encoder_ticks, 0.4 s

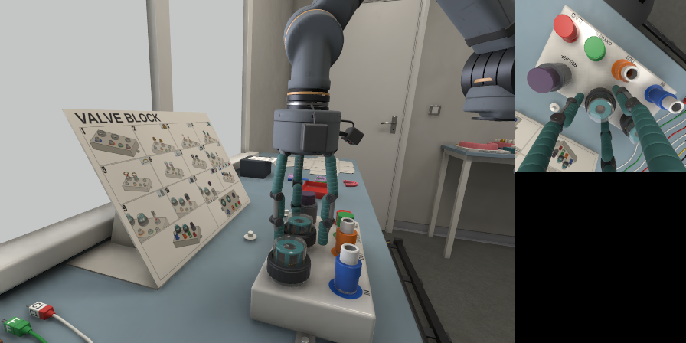R joints 10 -37 39 109 -10 38 -59, 536 136 77, -1 0 -100, -97 24 1, 66. Torso joints 773. Camera 496 542 269, 27 -94 -22, -96 -28 3
2163,1627,2493,3284,1940,2480,1373,66,773

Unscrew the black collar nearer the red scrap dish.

2117,1690,2482,3303,1942,2471,1973,66,772
